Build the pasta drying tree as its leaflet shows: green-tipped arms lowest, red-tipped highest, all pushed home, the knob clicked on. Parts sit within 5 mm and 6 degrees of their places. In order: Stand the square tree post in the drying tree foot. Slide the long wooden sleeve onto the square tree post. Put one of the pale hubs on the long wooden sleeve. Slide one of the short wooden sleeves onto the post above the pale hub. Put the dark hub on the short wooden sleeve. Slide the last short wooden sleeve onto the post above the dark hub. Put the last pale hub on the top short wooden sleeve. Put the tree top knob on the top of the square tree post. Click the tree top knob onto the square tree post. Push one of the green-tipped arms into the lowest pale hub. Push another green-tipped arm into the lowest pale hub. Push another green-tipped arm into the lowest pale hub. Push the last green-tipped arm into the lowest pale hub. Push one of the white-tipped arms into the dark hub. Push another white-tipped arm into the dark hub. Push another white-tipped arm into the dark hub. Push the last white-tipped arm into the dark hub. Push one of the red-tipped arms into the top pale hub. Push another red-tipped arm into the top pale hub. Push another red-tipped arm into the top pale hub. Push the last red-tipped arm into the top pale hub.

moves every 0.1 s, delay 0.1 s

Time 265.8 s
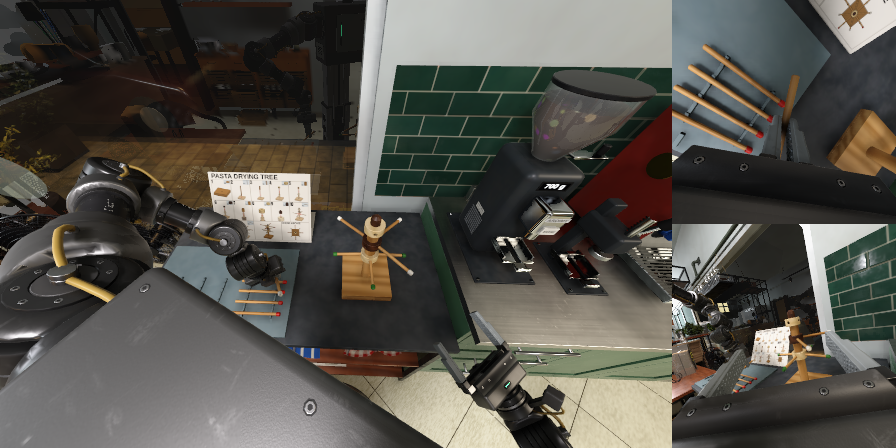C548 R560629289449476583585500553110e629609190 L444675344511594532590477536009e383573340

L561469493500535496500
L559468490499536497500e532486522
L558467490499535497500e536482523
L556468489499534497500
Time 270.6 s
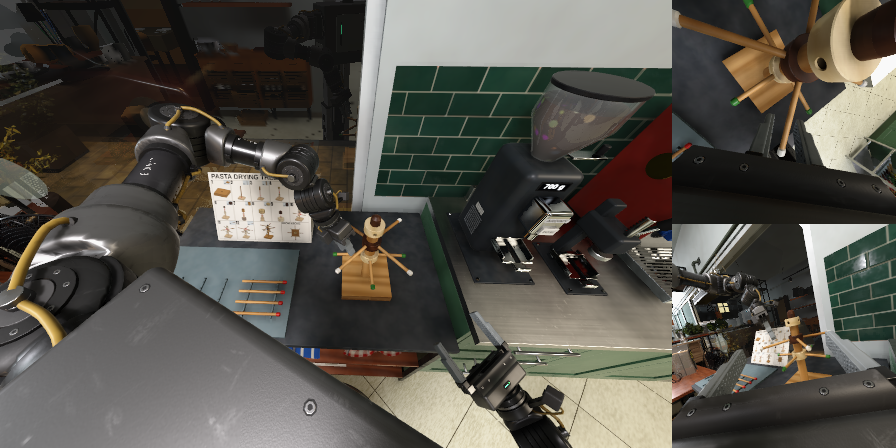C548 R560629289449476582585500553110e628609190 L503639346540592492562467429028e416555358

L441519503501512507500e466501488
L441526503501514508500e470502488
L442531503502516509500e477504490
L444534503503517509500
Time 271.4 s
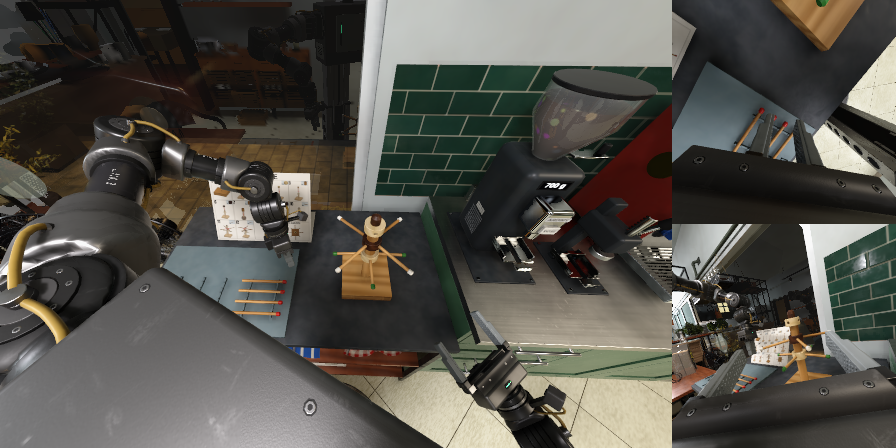C548 R560628289449476583585500553110e629608190 L458657349514598487534482408028e395559350

L449535504506517509500e490510493
L454531504506515507500
L459529503506513506500e488513490
L466527502505511505500e489516490
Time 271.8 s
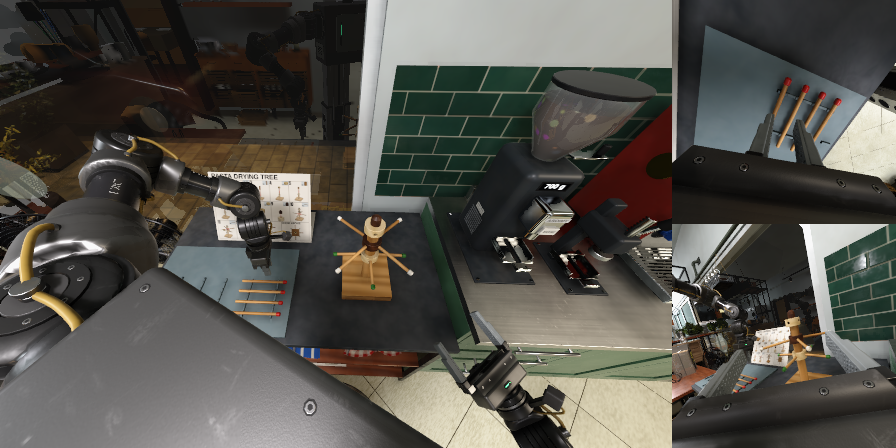C548 R560629289449476582585500553110e629609190 L433675350498600494509494401028e390564347

L476523502504508504500
L485519502502505502500
L493515501501502501500
L497510500501501501500
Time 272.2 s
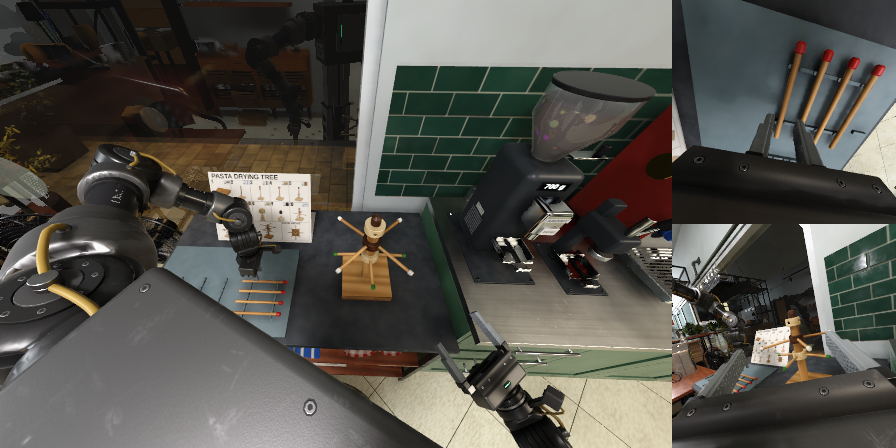C548 R560629289449476583585500553110e629609190 L423684351492600499497499400028e388570344

L499506500
hold
hold
hold
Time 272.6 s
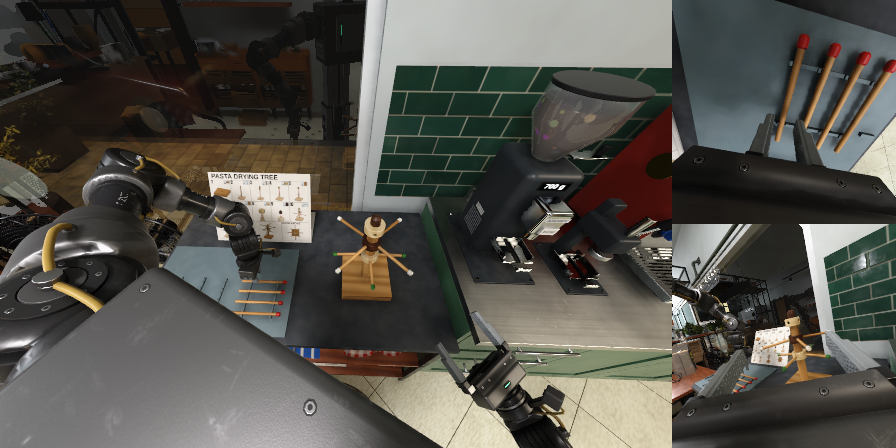C548 R560629289449476583585500553110e629609190 L421688351491600500496500400028e388572344

L501506500
L501512500
L500520500500500499500
L500524499
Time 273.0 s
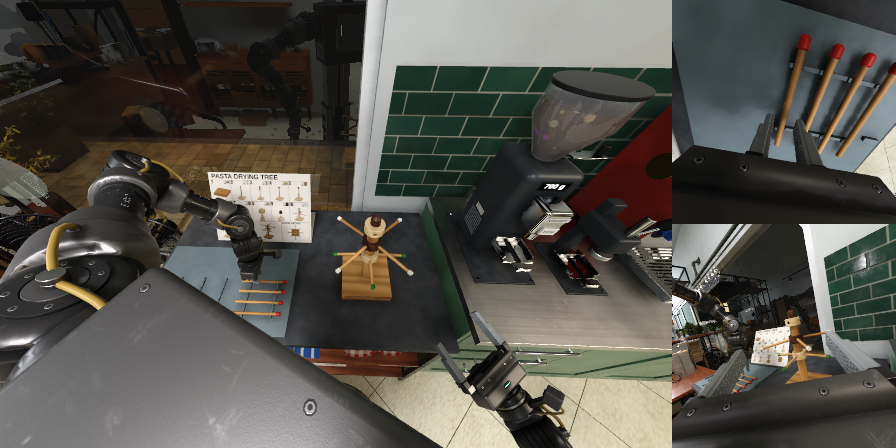C548 R560629289449476583585500553110e629609190 L422691351491600500496500400028e389573344

L500521499
L500513500500500500472
L500506501
hold
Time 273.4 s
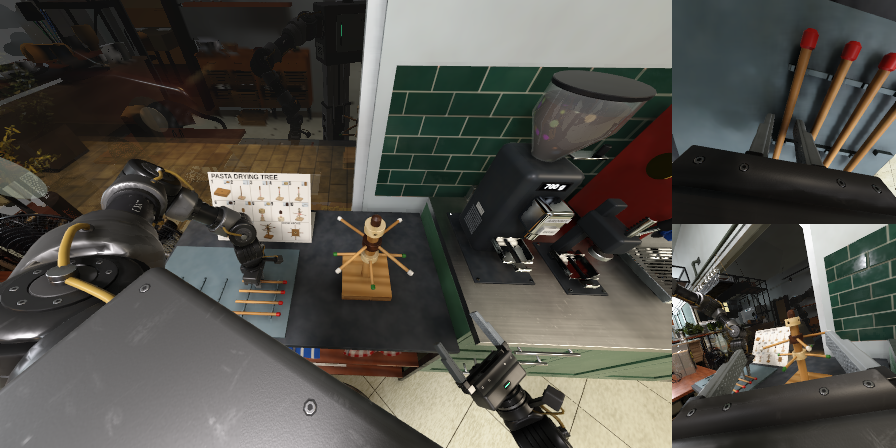C548 R560629289449476583585500553110e629609190 L422699351491600500496500400028e392578344

hold
hold
hold
L500499500
L500495500
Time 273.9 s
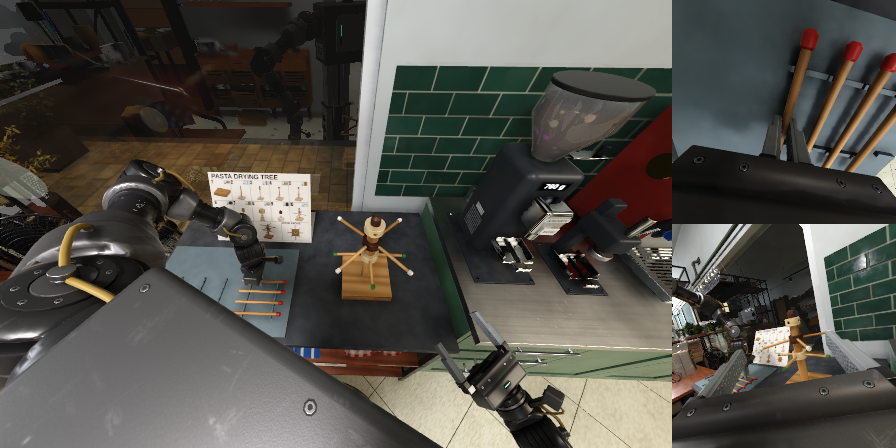C548 R560629289449476583585500553110e629609190 L422699351491600500496500400009e393579345

L501490499
L505482496
L512475493499500500500
L522468487498501500500
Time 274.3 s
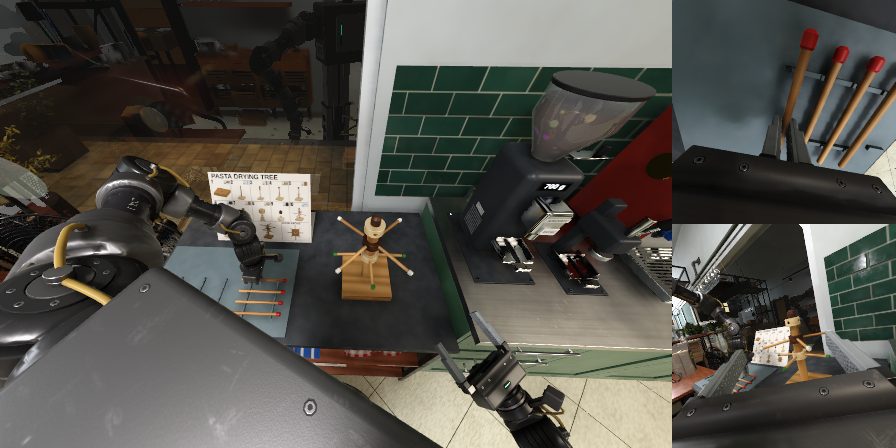C548 R560629289449476583585500553110e629609190 L423694350491600500496500400009e391576344

L532465482497501500500
L541464477497501501500e523488516
L547464474496502501500e534490520
L550464472496502501500e542490522
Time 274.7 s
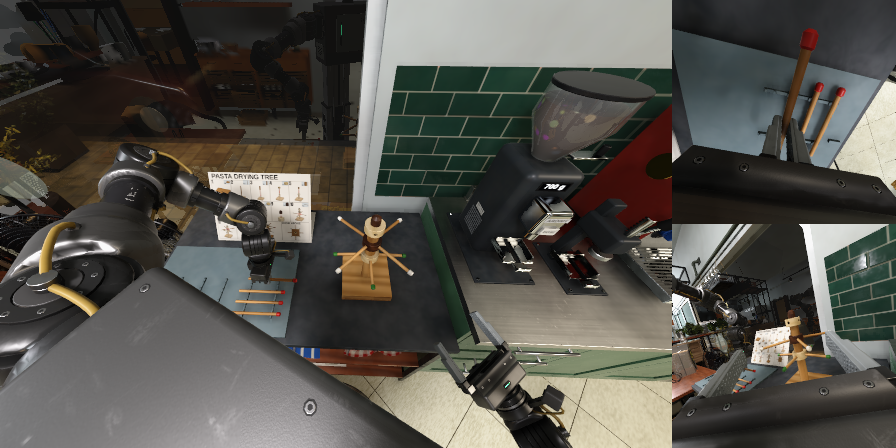C548 R560629289449476582585500553110e629609190 L435681344492600498495497400009e395571348

L550464471496502501500e547489522
L550464471496501501500e553489520
L549464471496501501500e555486518
L550464471496502500500e558482515
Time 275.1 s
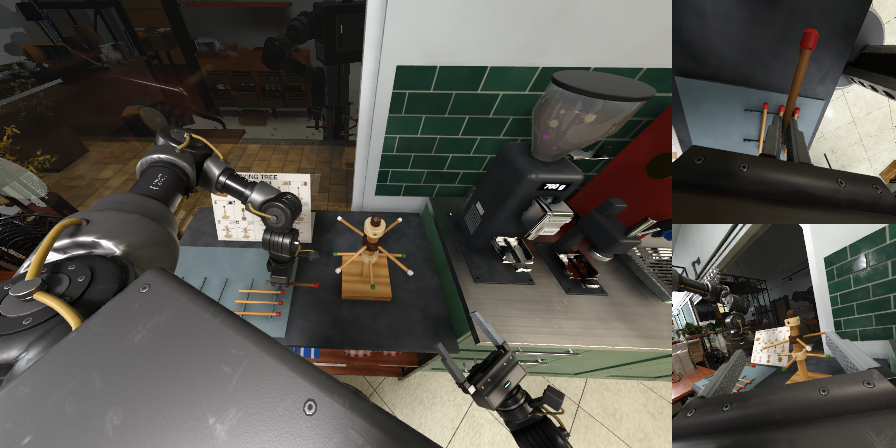C548 R560629289449476583585500553110e629609190 L455666332491599493492492401009e413566356

L549465472496502500500e560477511
L550464472496502501500e566468507
L549464471496502501500e566466502
L550464471
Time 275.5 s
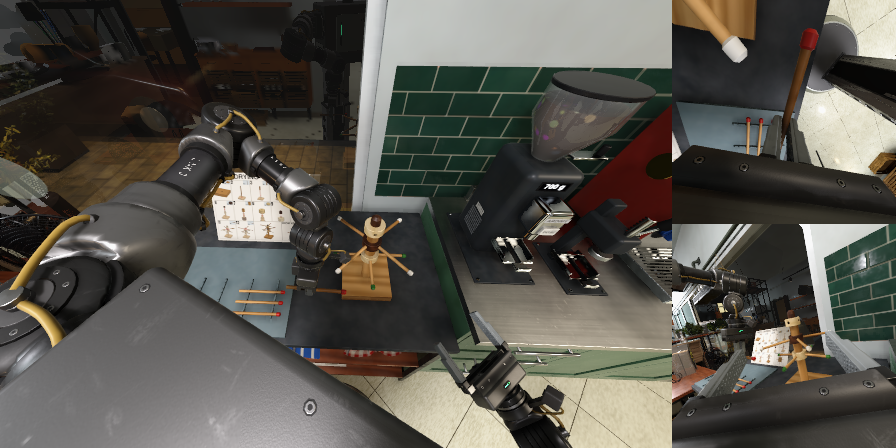C548 R560629289449476583585500553110e629609190 L478649319490599488490487401009e439557361

L550465472
L552467475503498500500
L553471479508496499500e569459474
L555478485512495499500e571458466
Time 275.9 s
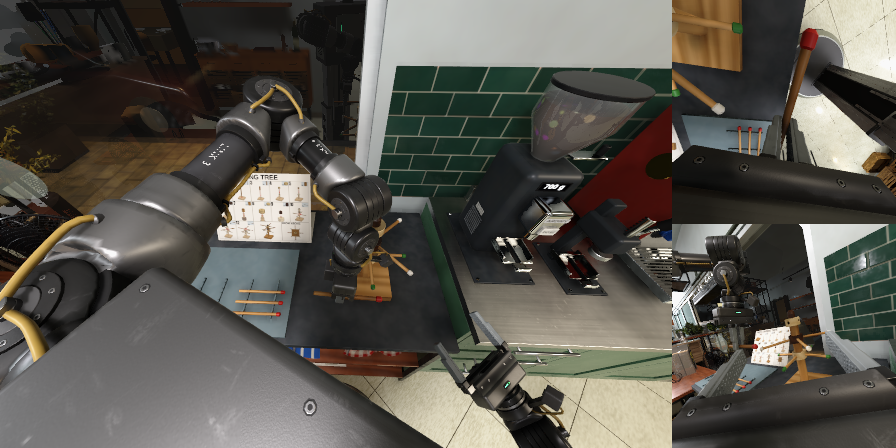C548 R560629289449476583585500553110e629609190 L497637309490599488490487401009e465545357

L557486493513496499500e563471463
L559495502509499499500
L560503512506502499500
L557510520502504499500
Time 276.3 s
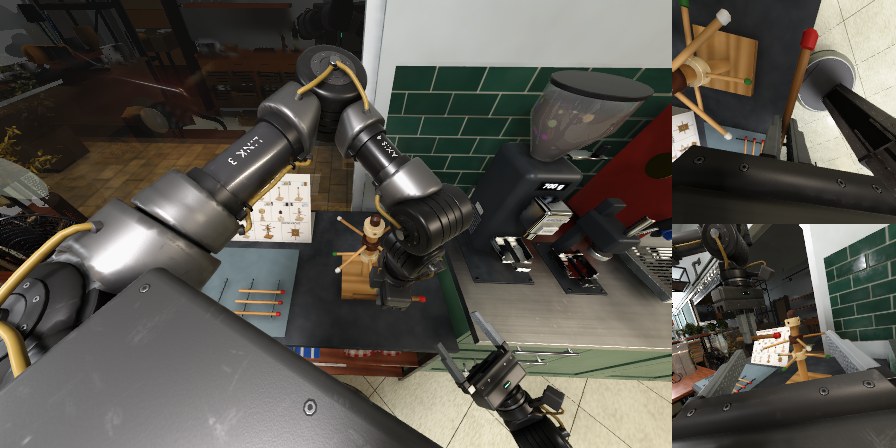C548 R559629289449476582585500553110e628609191 L523630306491599504494504400009e491532344

L555513526500506499500
L548509533
L539504541499502499500
L527497551499500499500
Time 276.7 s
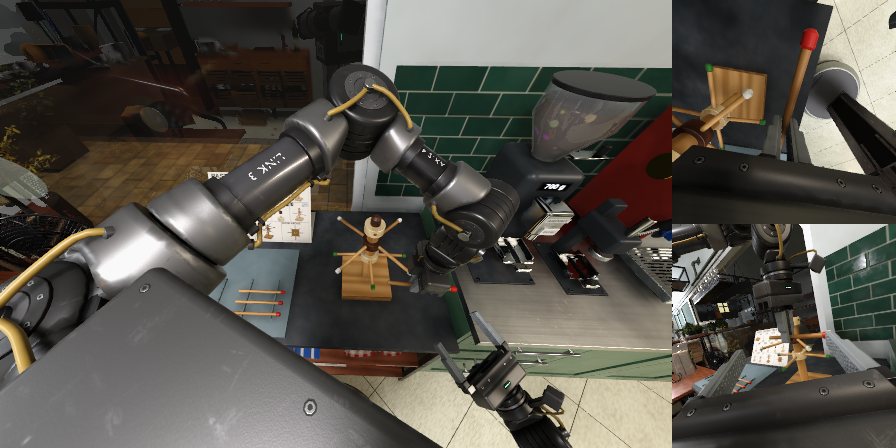C548 R560629289449476583585500553110e629609190 L543634315491599505489504401009e502536335

L516493558499498499500
L509490561499497499500
L506489557499496499500
L504489549499496500500
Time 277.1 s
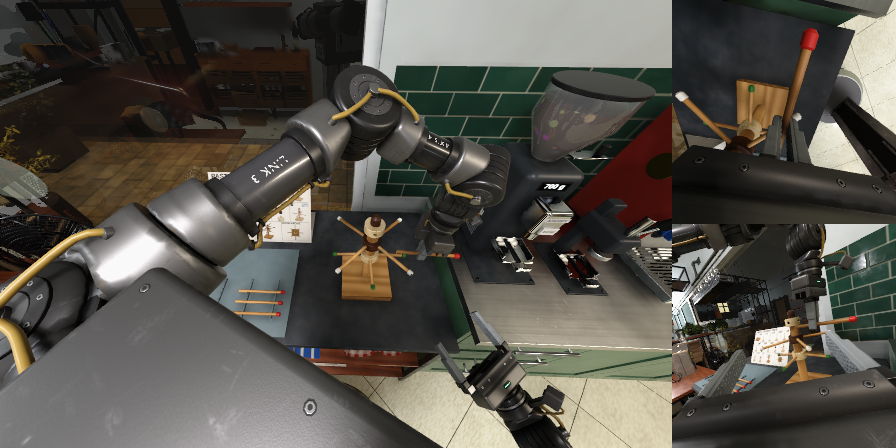C548 R560629289449476583585500553110e629609190 L552632337491600503491502400009e502537335

L503492538499497500500
L499494527
L495496518500499500500
L491498510
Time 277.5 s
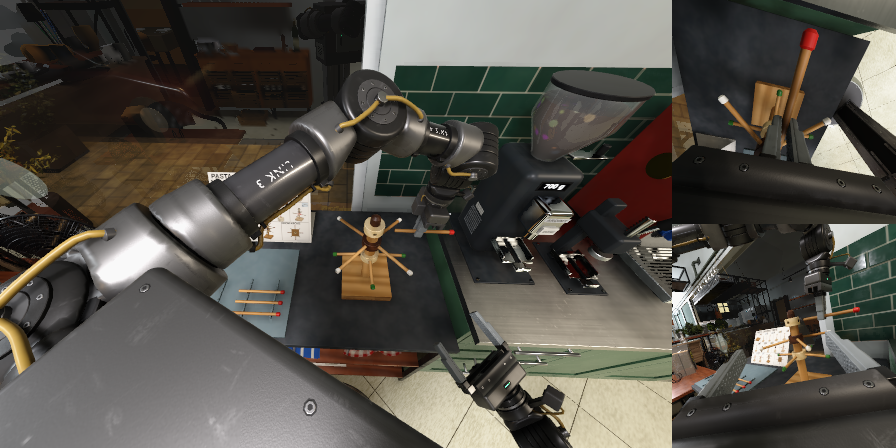C548 R559629289449476583585500553110e628609190 L553628355491600500496500400009e503537334

L491499505
L493500501
L495500500
L497500499
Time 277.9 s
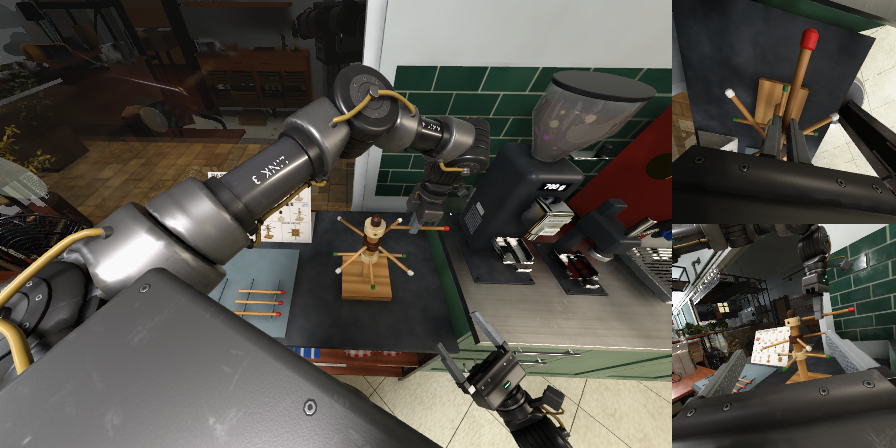C548 R560629289449476583585500553110e629609190 L550628356491600500496500400009e502537336

L497500500
hold
L498500500
hold
